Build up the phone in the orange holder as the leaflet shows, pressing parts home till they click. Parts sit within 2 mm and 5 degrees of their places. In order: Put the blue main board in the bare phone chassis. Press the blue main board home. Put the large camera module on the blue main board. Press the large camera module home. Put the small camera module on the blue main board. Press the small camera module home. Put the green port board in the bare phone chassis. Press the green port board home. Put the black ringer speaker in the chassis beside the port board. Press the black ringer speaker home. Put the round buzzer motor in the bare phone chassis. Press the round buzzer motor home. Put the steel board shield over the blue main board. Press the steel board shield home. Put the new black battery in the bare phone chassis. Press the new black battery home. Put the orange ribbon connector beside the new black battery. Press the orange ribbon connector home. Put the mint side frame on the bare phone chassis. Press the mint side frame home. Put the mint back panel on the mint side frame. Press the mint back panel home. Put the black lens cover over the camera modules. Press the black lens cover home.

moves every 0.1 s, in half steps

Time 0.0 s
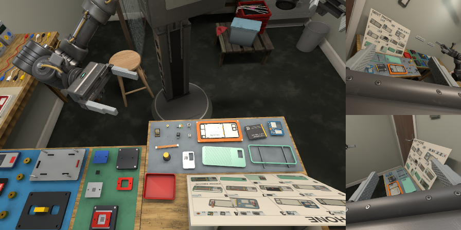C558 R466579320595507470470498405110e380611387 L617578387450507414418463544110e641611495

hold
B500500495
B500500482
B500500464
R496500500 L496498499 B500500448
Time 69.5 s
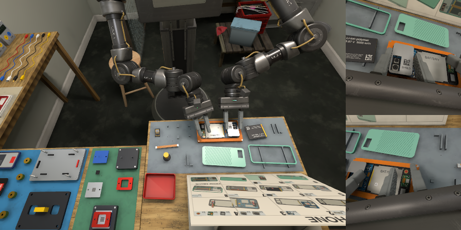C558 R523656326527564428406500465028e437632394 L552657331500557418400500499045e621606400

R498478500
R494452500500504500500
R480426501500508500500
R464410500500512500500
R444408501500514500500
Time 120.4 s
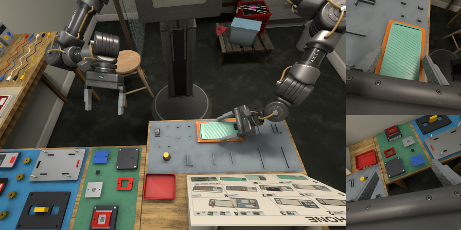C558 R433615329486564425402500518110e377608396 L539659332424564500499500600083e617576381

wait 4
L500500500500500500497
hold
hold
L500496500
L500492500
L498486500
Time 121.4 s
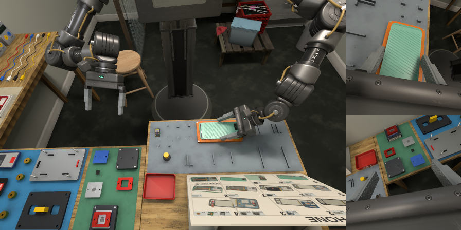C558 R433615329486564425402500518110e377608396 L539658332424564500499500600075e617575381

L496484502
L496488500
hold
L500498500
hold
L500500500
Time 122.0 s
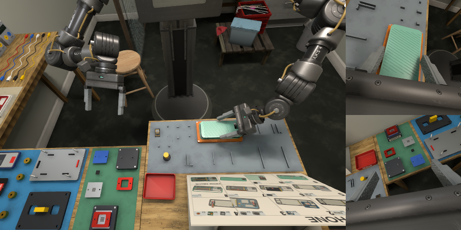C558 R433615329486564425402500518110e377608396 L538656332424564500499500600075e617574381

L496506502
L492510502
L494512500
L496510500
hold
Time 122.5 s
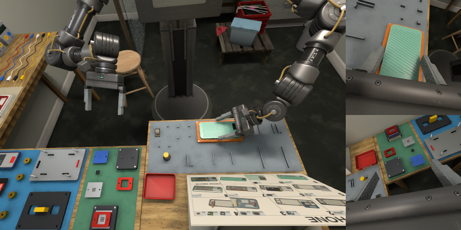C558 R433615329486564425402500518110e377608396 L537658332423564500499499600075e616576380

L500502500
hold
hold
L500500500500500500505
hold
hold
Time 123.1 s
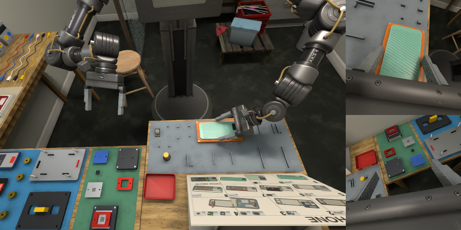C558 R433615329486564425402500518110e377608396 L537658332424564500499500600080e616576380

hold
hold
L500494502
L500490502
L500492500
hold
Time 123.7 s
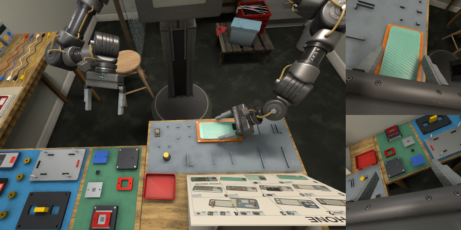C558 R433615329486564425402500518110e377608396 L537657332424564500499500600080e616575380

hold
L500500500500500500470
hold
hold
hold
hold
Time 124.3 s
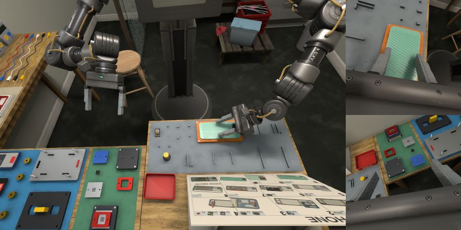C558 R433615329486564425402500518110e377608396 L537657332424564500499500600050e616575380

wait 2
L502504498
L504508498
L502510500
L502510502
L502514502
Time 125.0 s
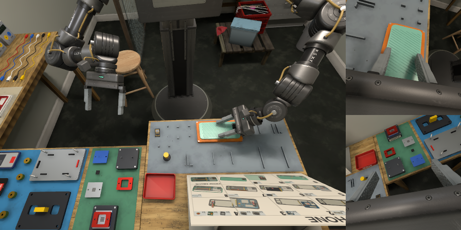C558 R433615329486564425402500518110e377608396 L537658331423564499499500600050e616576380

L504518502
L504522504
L504526504
hold
hold
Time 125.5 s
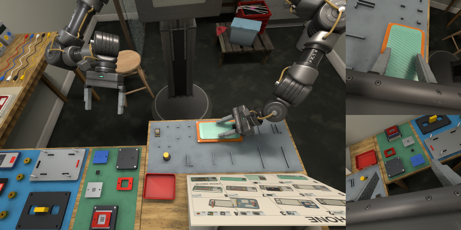C558 R433615330486564425402500518110e377608396 L537658332422563499499500600050e616577381

R500500496 L490502499502490496500e504492500
R498500496 L474484499504480496500
R494498498 L458480496504474494500
R490496501 L450484497506468492484
R486494503 L446490499506466492500
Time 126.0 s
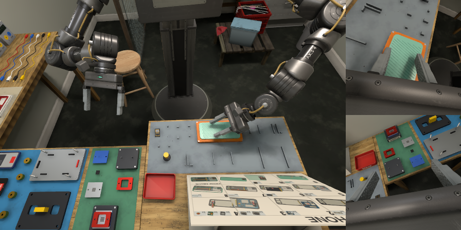C558 R432615329486564425402500518110e376609397 L530656331426566488481497598050e617576381

R484496501 L448494499506466492500
R484496499 L450498497506466492500
R482494499 L450498497506464494500
R480492499 L448498499506464494500
R478492501 L448498499506466492500
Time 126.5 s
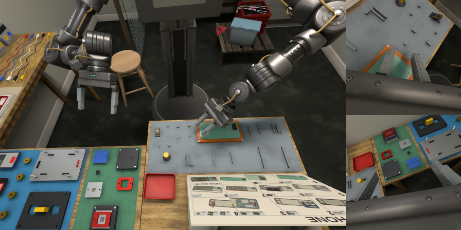C558 R427613329486564425402500518110e374609399 L516655330437572469450493586034e610578377

R478494501 L448500497508466492500
R478494499 L448500497506466492500
R480494499 L450500499506466492500
R482494501 L450500499506466494500
R482492501 L450500497506464494500
